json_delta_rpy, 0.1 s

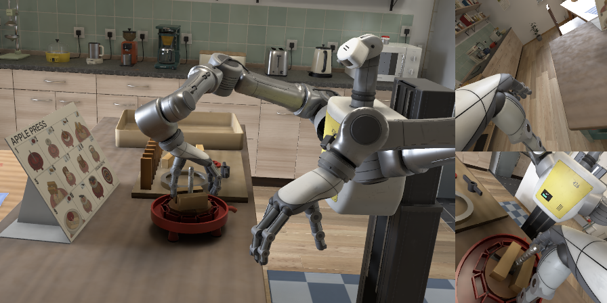R 516 121 122, 1 -2 -100, -96 -29 0, 89, tips 10 -2 134, 25 104 136, 6 104 135, -11 104 131. L 343 576 211, 0 0 -100, -94 -34 0, 104, tips 9 10 133, 25 -112 135, 6 -113 135, -11 -113 131. Camera 507 1340 625, -6 -95 -31, -100 4 6

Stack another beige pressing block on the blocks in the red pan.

{"right": {"position": {"x": -1.4, "y": -11.3, "z": 9.1}, "rotation": {"roll": 0.0, "pitch": 0.0, "yaw": -2.0}}, "left": {"position": {"x": -0.1, "y": 0.5, "z": -0.3}}}
